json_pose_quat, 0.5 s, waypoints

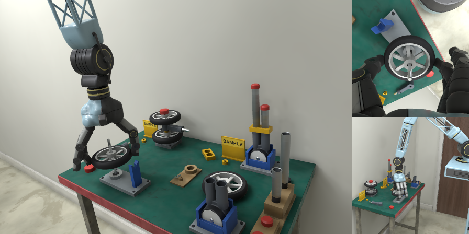R 561 188 92, -1 1 -100, -76 65 2, 113, tips 0 -71 176, 30 95 176, 0 65 178, -30 94 176. Camera 163 -387 420, 74 58 -33, 59 -80 -11
{"arm": {"position": [0.561, 0.188, 0.092], "rotation": [0.004, 0.421, -0.907, -0.009], "gripper": 0.113, "thumb": [0.000, -0.071, 0.176], "index": [0.030, 0.095, 0.176], "middle": [0.000, 0.065, 0.178], "ring": [-0.030, 0.094, 0.176]}}

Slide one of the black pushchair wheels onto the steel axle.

{"arm": {"position": [0.562, 0.188, 0.048], "rotation": [0.003, 0.417, -0.909, -0.007], "gripper": 0.099, "thumb": [0.000, -0.067, 0.177], "middle": [0.000, 0.059, 0.179], "ring": [-0.030, 0.095, 0.176]}}
